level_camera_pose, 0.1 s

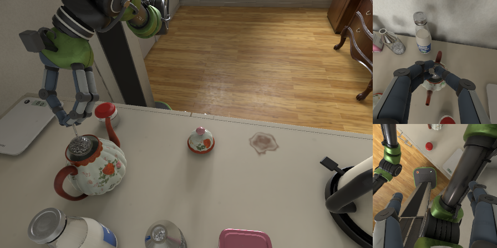R -404 -73 561, 3 100 -4, -83 0 -56, 126, tips 0 -75 146, 12 74 147, -12 74 147. L -234 256 250, -11 74 -66, -99 0 17, 1, tips 0 8 145, 12 -10 146, -12 -10 146. Camera 1327, -5 76 65, 100 7 0
R399482390503600496417500444126t500500500i500500500m500500500 L442564313489574434401500517001t500500500i500500500m500500500

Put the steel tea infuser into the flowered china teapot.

L441574312489574434401500517000t500499500i500499500m500501500
